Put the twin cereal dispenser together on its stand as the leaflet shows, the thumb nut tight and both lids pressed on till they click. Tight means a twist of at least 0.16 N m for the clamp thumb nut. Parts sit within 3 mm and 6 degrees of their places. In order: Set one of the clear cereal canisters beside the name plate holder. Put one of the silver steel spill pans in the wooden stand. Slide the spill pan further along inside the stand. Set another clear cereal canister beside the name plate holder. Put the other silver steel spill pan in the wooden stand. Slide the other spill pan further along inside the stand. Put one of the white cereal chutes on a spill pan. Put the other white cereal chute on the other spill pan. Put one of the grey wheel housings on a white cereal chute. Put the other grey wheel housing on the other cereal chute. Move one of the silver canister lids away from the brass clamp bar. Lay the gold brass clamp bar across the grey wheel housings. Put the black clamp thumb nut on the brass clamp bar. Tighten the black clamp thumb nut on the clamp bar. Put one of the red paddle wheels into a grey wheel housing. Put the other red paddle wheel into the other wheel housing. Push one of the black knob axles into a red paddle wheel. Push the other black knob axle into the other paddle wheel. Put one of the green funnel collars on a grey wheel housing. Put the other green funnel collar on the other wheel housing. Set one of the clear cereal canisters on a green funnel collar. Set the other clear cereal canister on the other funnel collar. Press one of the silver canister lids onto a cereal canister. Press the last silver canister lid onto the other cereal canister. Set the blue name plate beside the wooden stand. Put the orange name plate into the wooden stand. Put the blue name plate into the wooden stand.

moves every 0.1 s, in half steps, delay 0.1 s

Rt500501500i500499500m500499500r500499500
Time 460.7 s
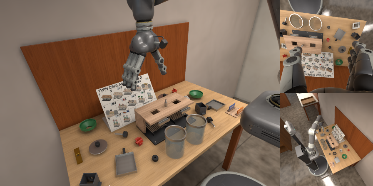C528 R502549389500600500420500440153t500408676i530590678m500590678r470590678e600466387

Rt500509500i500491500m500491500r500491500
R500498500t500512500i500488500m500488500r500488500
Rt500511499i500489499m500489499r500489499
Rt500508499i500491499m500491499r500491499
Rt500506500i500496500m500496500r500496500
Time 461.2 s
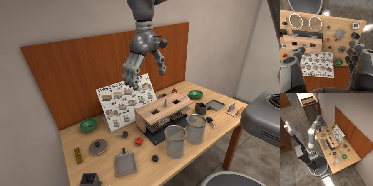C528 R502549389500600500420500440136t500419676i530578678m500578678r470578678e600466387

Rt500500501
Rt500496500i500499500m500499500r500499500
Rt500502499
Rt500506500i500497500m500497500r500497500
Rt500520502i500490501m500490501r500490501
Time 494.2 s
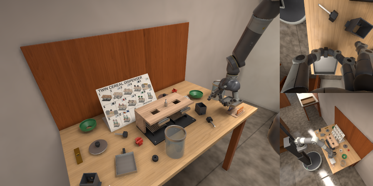C528 R629632454500600500442500582007t500483675i530597676m500513677r470595676e627479402

R469498416502458500500
R463498399502446498500
R458498387500440498500
R456498387498438500500
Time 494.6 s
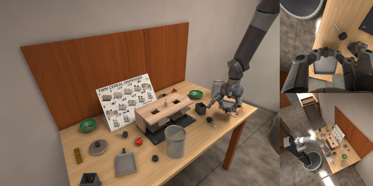C528 R622632435500600501417500556007t500483675i530597676m500513677r470595676e626472398

R454498392498438500500
R451498400500440500500
R441498417500440498500
R432498436500440498500
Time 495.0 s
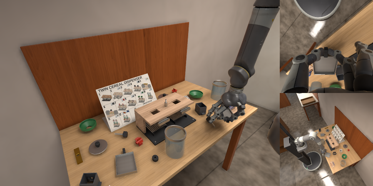C528 R611631412500600501401500512007t500483675i530597676m500513677r470595676e617465395

R422498461500440500500
R414498481500440500500
R402502503500440498500
R397510519500444498500
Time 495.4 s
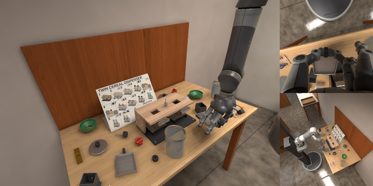C528 R596631404500600501404500471007t500483675i530597676m500513677r470595676e600464392

R428536526500464500500
R466562525
R482568528
R481560532
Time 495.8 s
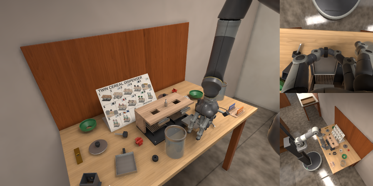C528 R580641410501600500416501445007t500483675i530597676m500513677r470595676e589472395

R481546530
R484532527
R491516517
hold
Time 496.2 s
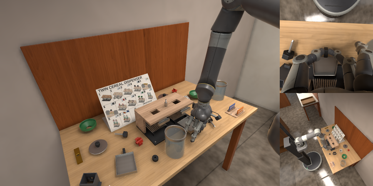C528 R576650416501600500416501446007t500483675i530597676m500513677r470595676e587484400

hold
R500498500
R500498500500498500500
hold
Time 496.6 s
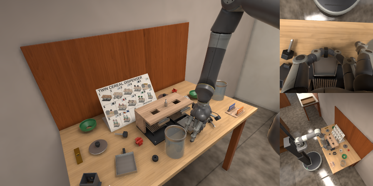C528 R576651416500600501416501446007t500483675i530597676m500513677r470595676e587485400

R500500500
hold
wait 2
R495502508500500504500
R490506519501500508500
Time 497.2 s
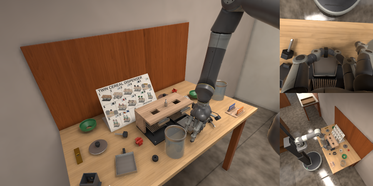C528 R576651416500600500416501445007t500483675i530597676m500513677r470595676e587485400

R486504525501500508500
R483502530
R480500528
R484500523
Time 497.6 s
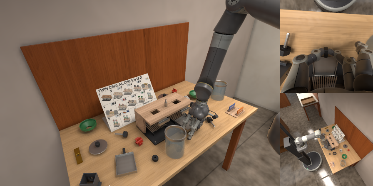C528 R573651421496600501417497445007t500483675i530597676m500513677r470595676e593487403

R491500515
hold
hold
R498498500t500519491m500470484
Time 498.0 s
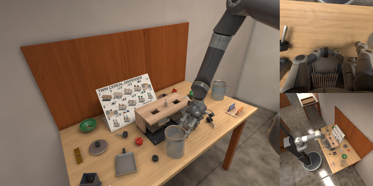C528 R570652425496600501417497445007t500483675i530597676m500513677r470595676e594488404

Rt500507498m500489496
R500498500t500499500m500501500
R502492500t500498500m500502500
R502474500t500497500m500502500
R502456498500504500500t500496499m500503499
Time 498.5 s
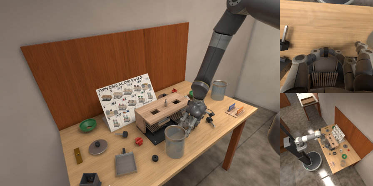C528 R570650425496600501417497445013t500480675i530597676m500516678r470595676e594487403

R505450490498524498500t500497500i500502499m500504500r500502499
R508454479494544497500i500514492m500505500r500515492
R513470467494554497500i500520487r500520489
R518488454496558496500t500499501i500520486r500520488
